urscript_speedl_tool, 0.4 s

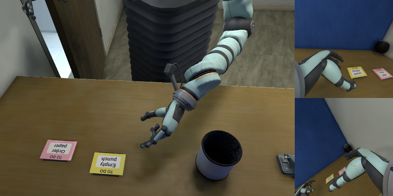R -283 263 578, 65 29 -70, -74 8 -67, 81, tips 13 -10 103, 18 89 104, 3 90 105. L -14 451 282, -82 57 -2, -1 1 100, 47, tips 12 1 103, 13 -79 103, 5 -37 62. Camera 545, -1 75 66, 100 1 0

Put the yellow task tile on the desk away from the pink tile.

speedl(in_tool([0.000, 0.000, 0.000, 0.00, 0.00, 0.00]), a=5) # right
rq_move(0) # right
set_thumb([0.000, 0.000, 0.000]) # right
set_index([0.000, 0.000, 0.000]) # right
set_middle([0.000, 0.000, 0.000]) # right
speedl(in_tool([0.002, -0.063, 0.138, -0.17, -0.17, 0.11]), a=5) # left
rq_move(108) # left
set_thumb([0.000, 0.000, 0.000]) # left
set_index([0.000, 0.000, 0.000]) # left
set_middle([0.000, 0.000, 0.000]) # left
